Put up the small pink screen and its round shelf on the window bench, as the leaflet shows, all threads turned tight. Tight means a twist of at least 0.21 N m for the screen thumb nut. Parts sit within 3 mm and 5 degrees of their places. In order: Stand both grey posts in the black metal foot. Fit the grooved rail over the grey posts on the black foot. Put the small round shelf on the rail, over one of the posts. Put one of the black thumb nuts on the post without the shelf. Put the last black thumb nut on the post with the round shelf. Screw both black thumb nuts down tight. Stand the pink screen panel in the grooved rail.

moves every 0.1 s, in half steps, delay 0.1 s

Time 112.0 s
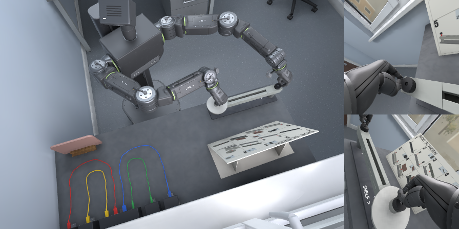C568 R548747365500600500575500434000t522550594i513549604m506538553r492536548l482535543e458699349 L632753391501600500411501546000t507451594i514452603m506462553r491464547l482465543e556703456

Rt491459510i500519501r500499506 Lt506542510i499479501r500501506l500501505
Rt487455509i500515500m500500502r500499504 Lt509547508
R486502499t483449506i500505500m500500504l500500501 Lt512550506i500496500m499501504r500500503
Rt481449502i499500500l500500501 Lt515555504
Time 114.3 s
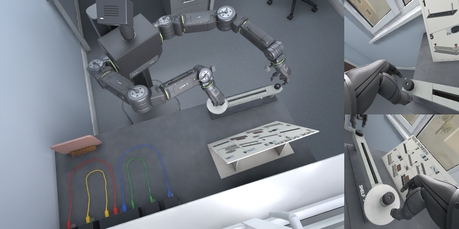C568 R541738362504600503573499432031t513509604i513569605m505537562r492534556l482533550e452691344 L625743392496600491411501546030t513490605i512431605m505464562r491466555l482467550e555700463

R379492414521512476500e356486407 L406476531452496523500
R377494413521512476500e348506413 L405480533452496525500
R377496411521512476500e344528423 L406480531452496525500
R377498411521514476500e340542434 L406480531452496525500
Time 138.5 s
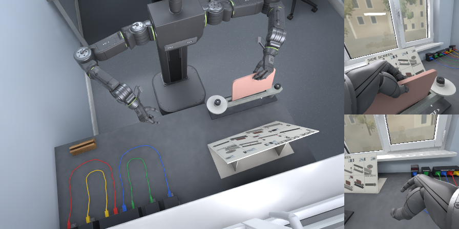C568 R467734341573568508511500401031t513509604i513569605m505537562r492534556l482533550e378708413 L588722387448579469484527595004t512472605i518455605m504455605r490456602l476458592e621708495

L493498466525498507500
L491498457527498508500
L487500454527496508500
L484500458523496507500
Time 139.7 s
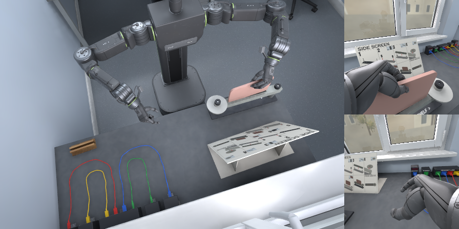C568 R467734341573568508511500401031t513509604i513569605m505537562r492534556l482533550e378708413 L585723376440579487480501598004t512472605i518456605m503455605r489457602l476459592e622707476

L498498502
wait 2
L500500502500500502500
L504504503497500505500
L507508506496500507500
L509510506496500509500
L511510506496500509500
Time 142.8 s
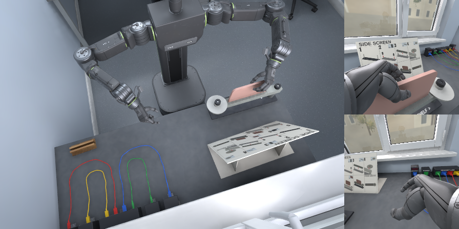C568 R467734341573568508511500401031t513509604i513569605m505537562r492534556l482533550e378708413 L588727377435574485480502598031t512484605i517440605m503441605r489441602l476440593e622709480

hold
hold
hold
hold
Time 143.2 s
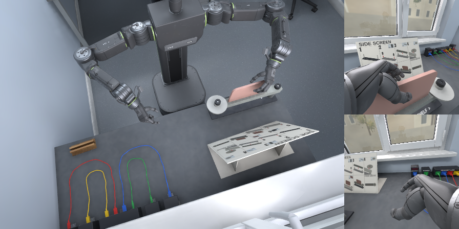C568 R467734341573568508511500401031t513509604i513569605m505537562r492534556l482533550e378708413 L588727377435574485480502598040t512487605i517435606m503435605r490434602l477433592e622709480

hold
hold
L500498502
L507482504
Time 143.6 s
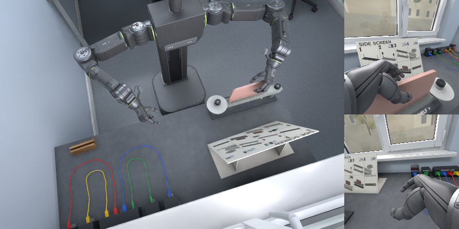C568 R467734341573568508511500401031t513509604i513569605m505537562r492534556l482533550e378708413 L588727377435574485480502598040t512487605i517434606m503435605r490434602l477433592e622709480

L519456506e498486500
L525428517e499478504
L518408532502500502500
L498400551
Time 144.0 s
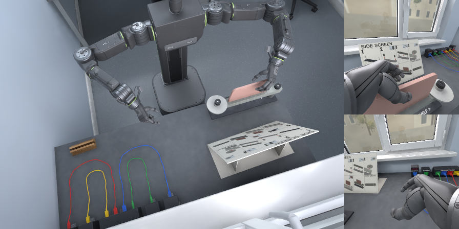C568 R467734341573568508511500401031t513509604i513569605m505537562r492534556l482533550e378708413 L590723378435574485480502598040t512487605i517434606m503435605r490434602l477433592e622708480

L472400568501500504500
L451402580501500506500
L439406587501500506500
L439414585501502506500
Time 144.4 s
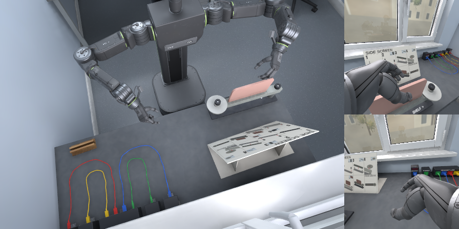C568 R467734341573568508511500401031t513509604i513569605m505537562r492534556l482533550e378708413 L588707386433573485480501598040t512487605i517434606m503435605r490434602l477433592e622705485

L445424576
L458444557501502504500
L472464535
hold
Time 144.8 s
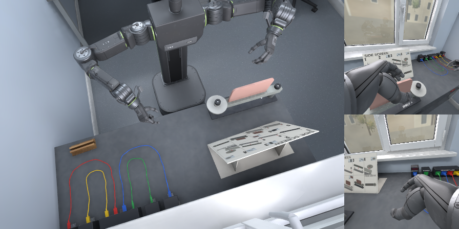C568 R467734341573568508511500401031t513509604i513569605m505537562r492534556l482533550e378708413 L579695398431571486480500598040t512487605i517434606m503435605r490434602l477433592e621703490

hold
hold
hold
hold
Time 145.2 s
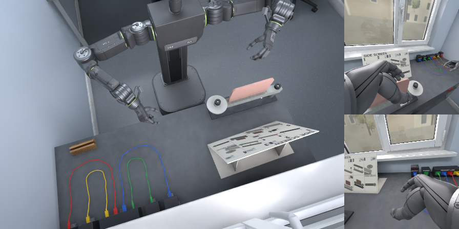C568 R467734341573568508511500401031t513509604i513569605m505537562r492534556l482533550e378708413 L577693400431571486480500598040t512487605i517434606m503435605r490434602l477433592e621703490

hold
L500500502
hold
hold
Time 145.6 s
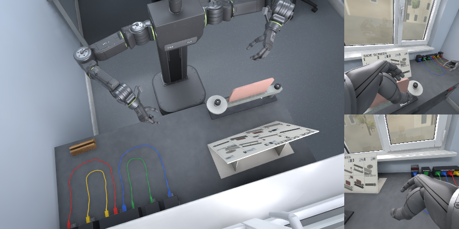C568 R467734341573568508511500401031t513509604i513569605m505537562r492534556l482533550e378708413 L577693400431571486481500598040t512487605i517434606m503435605r490434602l477433592e621703490

hold
hold
hold
hold
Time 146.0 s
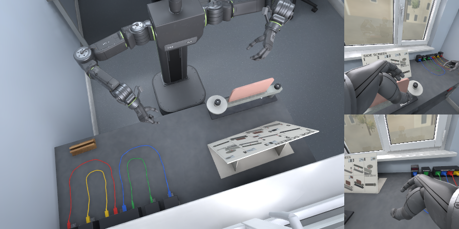C568 R467734341573568508511500401031t513509604i513569605m505537562r492534556l482533550e378708413 L577693400431571486481500598040t512487605i517434606m503435605r490434602l477433592e621703490

done
